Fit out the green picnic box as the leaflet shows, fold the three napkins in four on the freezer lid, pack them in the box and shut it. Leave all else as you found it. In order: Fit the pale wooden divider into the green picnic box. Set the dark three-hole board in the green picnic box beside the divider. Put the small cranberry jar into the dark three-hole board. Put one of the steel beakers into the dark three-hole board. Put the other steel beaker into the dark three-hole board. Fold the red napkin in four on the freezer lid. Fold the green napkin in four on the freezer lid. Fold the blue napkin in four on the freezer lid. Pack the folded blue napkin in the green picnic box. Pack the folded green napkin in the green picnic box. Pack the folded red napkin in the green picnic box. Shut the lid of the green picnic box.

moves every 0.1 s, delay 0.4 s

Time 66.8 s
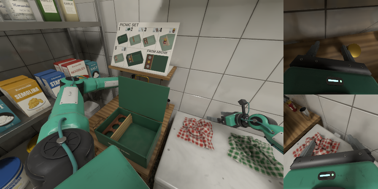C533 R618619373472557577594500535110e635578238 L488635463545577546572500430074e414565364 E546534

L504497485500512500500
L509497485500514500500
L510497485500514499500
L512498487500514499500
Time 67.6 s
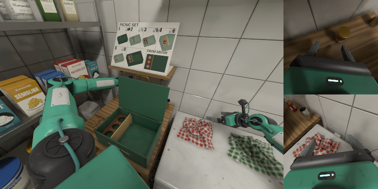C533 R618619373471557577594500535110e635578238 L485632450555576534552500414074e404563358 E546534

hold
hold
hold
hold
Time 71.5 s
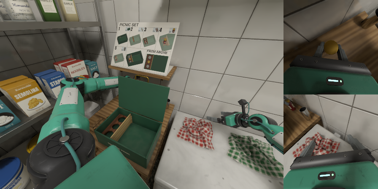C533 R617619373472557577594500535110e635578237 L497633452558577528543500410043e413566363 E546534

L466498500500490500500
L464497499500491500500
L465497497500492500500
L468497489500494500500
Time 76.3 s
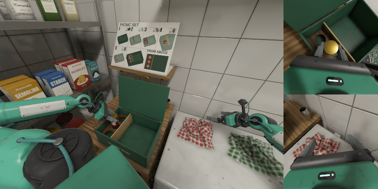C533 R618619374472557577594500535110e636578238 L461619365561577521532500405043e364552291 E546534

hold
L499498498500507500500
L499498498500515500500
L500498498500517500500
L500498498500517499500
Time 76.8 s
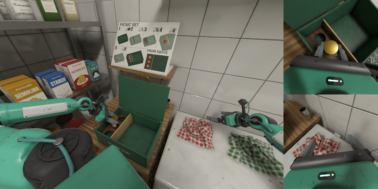C533 R618618374472557577594500535110e636578238 L461622365561577521532500405043e364552292 E546534

L500498497500517499500e502513514
L499498497500517500500
L499499498501517500500
L499499498501517500500
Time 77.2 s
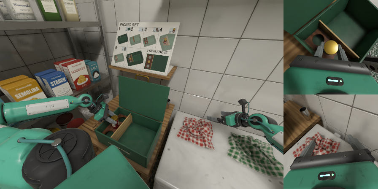C533 R618618374472557577594500535110e636578239 L460622365563577512518500402043e364555295 E546534

L500498497500516500500
L499498497500516500500
L499499498500517500500e507504521
L499499498500516500500
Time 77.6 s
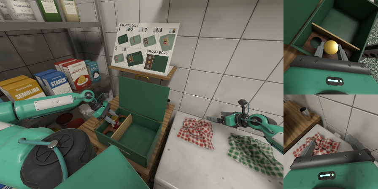C533 R618619374472557577594500535110e636578238 L460622364564576493489500401043e365560301 E546534

L499498498500509501500
L500498498500503500500
hold
hold
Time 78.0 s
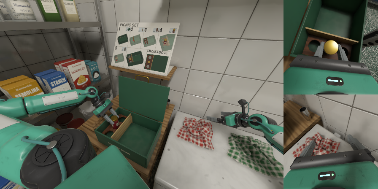C533 R618619374472557577594500535110e636578238 L460622364560576477464500407043e367560309 E546534

L500499499
L501500498
L501503498
L500506498
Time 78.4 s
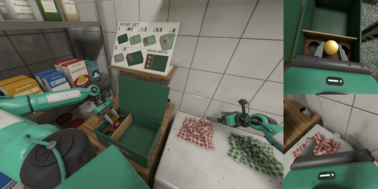C533 R618619373472557577594500535110e636578238 L460622363558576471456500410043e368561311 E546534

L500507499
L500506499
hold
L500500498
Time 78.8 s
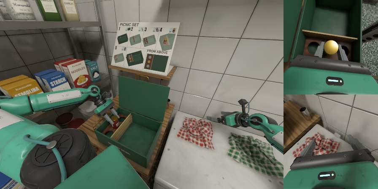C533 R618619374472557577594500535110e636578238 L460623363558576471456500410043e368560312 E546534

hold
hold
L500503499
L500508499
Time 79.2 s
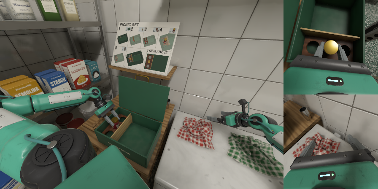C533 R618619373472557577594500535110e636578238 L460626363558576471456500410043e369560312 E546534

L500510499e502504504
L499510499
L499510499
L500510498
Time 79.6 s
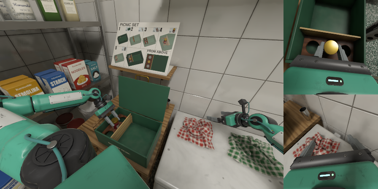C533 R618618374472557577594500535110e636578238 L460627363558576472456500410043e369560313 E546534

L500505498
hold
hold
hold
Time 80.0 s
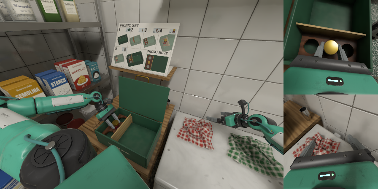C533 R618619374472557577594500535110e636579238 L460634363558576472456500410043e369562314 E546534

L500501499501500501532
L500500499
L500498498
L500494498500500500500
L498486500
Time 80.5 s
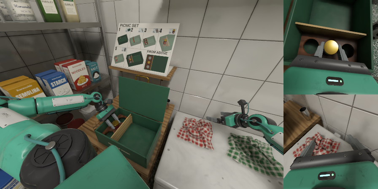C533 R618619374472557577594500535110e635579239 L460634364558576471456500410043e369562315 E546534

L495478501
L494474502
L494475502
L496485500
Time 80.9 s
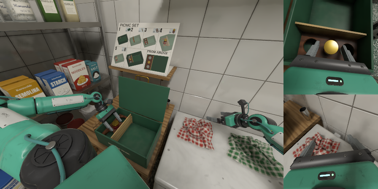C533 R618619374472557577594500535110e636579238 L460633363558577472456500410075e369562314 E546534

L499495499
hold
hold
hold
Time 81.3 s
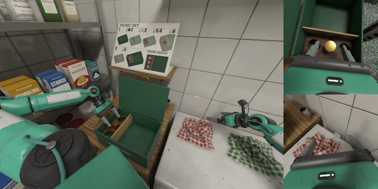C533 R618619374472557577594500535110e636579238 L458623365558577472456500410075e368561311 E546534

hold
L494496507500493500500e499505496
L489494515500487500500
L487494517500485500500
L487494517500484500500
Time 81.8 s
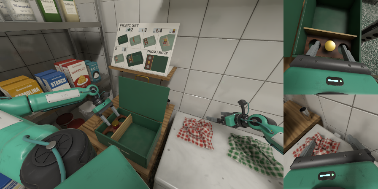C533 R618619374472557577594500535110e636579238 L458622365558577472456500410075e368561311 E546534

L487494518501484500500
L487494518501484500500
L486494518500484500500
L486494518500484500500e498499493
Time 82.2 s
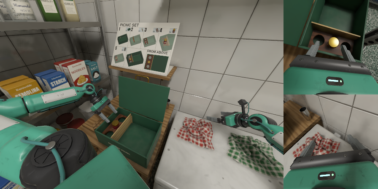C533 R618619374472557577594500535110e636578238 L454620370562576481471500404075e367561307 E546534

L486494518500484500500e498500493
L487494518500485500500e499500496
L492498519500486501500
L496502521501486501500
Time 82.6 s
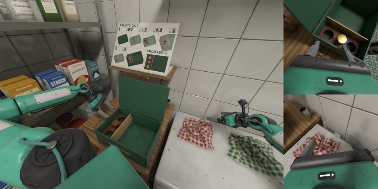C533 R618619374472557577594500535110e636578238 L447618379564576497495500400075e366560302 E546534

L498503522501486500500
L499503522500486500500
L498504521500487500500
L497504521501487500500
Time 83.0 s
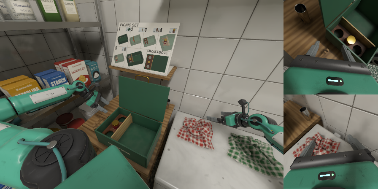C533 R618619374472557577594500535110e636578238 L442616388563577512518500402075e365559300 E546534

L497503522501486500500
L498503522500486500500
L498503521500486500500e505497514
L498504521500488500500
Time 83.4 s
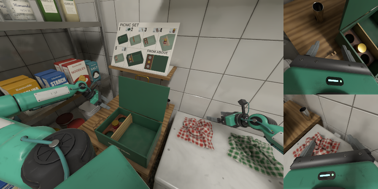C533 R618619374472557577594500535110e636578238 L441618397560577523536500407075e366557304 E546534

L505505522
L512506523501500501500
L516507524501503501500
L516507524500504500500
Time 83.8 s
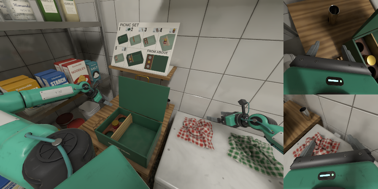C533 R618619374472557577594500535110e636578238 L439620408553576537557500418075e368555309 E546534

L516507523500504500500
L516507521501504500500
L520505513501508500500
L524505504500513500500
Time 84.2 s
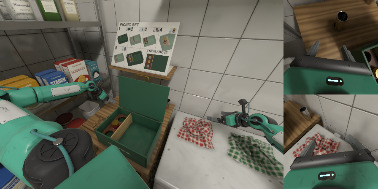C533 R618618373472557577594500535110e636578238 L443623419551577539560500420075e372555320 E546534

L525505500500515500500
L525505499501515500500
L526506499501515500500
L524505499500514500500
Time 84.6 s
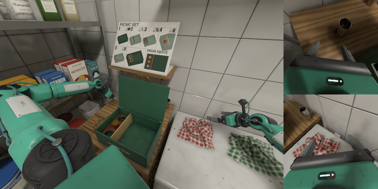C533 R618619373472557577594500535110e636578238 L449626428554576535554500416075e379558332 E546534

L514502499500508500500
hold
L500498498
L500498498500500500500
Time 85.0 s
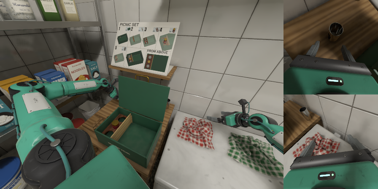C533 R618618373472557577594500535110e636578238 L461630429560577522534500406075e386559341 E546534

L502499499
L512502501
L523504503
L527505505
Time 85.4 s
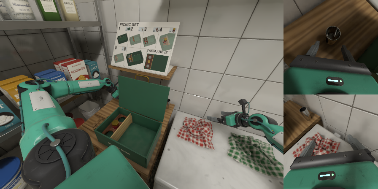C533 R618618373472557577594500535110e636578238 L466631429562577516524500403075e388560344 E546534

L525504505
L515501502
hold
hold
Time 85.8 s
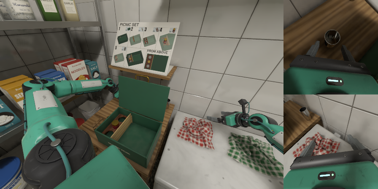C533 R618618373472557577594500535110e636578238 L470632430562577515524500403075e391560347 E546534

hold
L500499499500500500496
hold
L500499498500500500496
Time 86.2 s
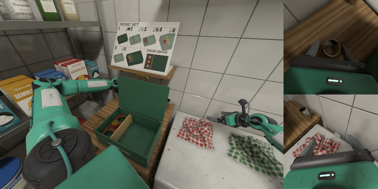C533 R618619373471557577594500535110e636578238 L478634432562577516524500403075e395560351 E546534

L500498498
L500498498500500500496
hold
L500498499500500500496
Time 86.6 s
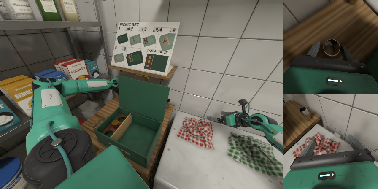C533 R618618373472557577594500535110e636578238 L478634433562577516524500403071e395560351 E546534

hold
L500498499501500500496
hold
L500499498500500500496
